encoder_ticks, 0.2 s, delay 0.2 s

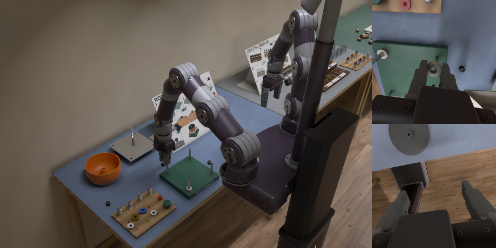R joints 35 4 16 128 0 33 -35, 283 -344 306, -1 0 -100, 0 -100 0, 94. L joints -4 60 -9 107 -1 22 88, 472 159 131, -1 1 -100, 99 -13 -1, 25. Torso joints 821. Base. Camera -487 1011 1219, 57 -59 -57, -71 -70 0
2444,2091,2231,3502,2046,2420,1654,94,2000,2733,1949,3269,2035,2293,3046,25,821,0,0,2048

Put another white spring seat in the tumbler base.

2444,2091,2231,3503,2046,2421,1653,94,1973,2741,1946,3246,2039,2307,3080,17,821,0,0,2048
